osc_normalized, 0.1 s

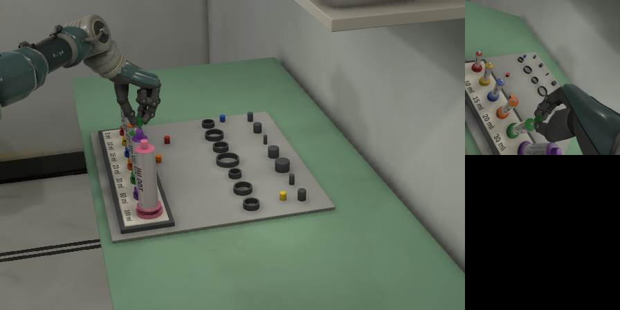R 449 -94 164, 1 0 -100, 80 60 1, 5, tips 15 36 124, 24 55 125, 7 57 126, -10 43 56, -22 42 51. Camera 590 -1510 805, 3 89 -46, 100 -4 -2

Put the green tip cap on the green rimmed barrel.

[-0.013, -0.005, -0.006, 0.000, 0.000, 0.000, 1.00, 0.000, 0.000, 0.000, 0.000, 0.000, 0.000, 0.000, 0.000, 0.000, 0.000, 0.000, 0.000, 0.000, 0.000, 0.000]
